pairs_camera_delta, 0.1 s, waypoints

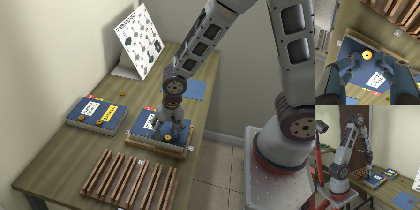R 34 101 907, -7 71 70, -97 11 -21, 36, tips 18 -26 147, 18 26 147, -18 25 147, -18 -25 146. Base. Camera 747, 5 -76 -65

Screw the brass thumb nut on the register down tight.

position x=-9 y=+3 z=-4 rotation rx=+2.1 ry=-28.8 rz=-24.9 grip=-1 thumb thumb_x=+0 thumb_y=+0 thumb_z=+0 index index_x=+0 index_y=+0 index_z=+0 middle middle_x=+0 middle_y=+0 middle_z=+0 ring ring_x=+0 ring_y=+1 ring_z=+0 | base forward=+0 left=-1 turn_left=+0.0
